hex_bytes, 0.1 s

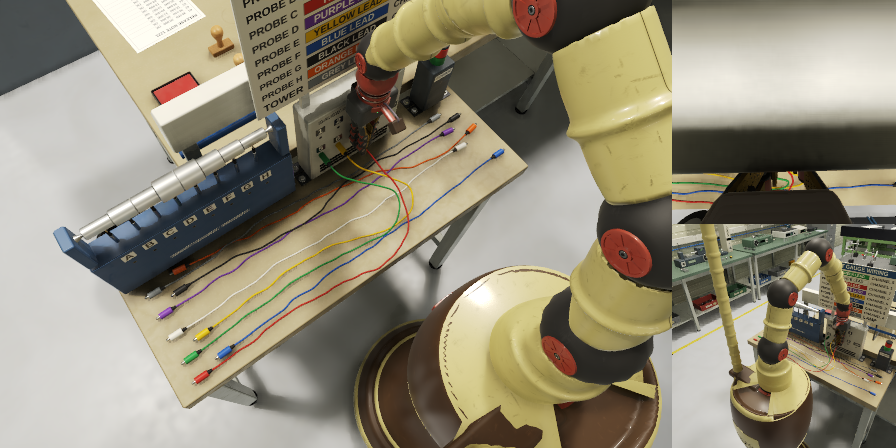R 76 877 584, -3 100 5, 80 0 60, 12. Camera 986, 2 92 40, 100 -2 0

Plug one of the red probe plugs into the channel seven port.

82F805801800800800FF9
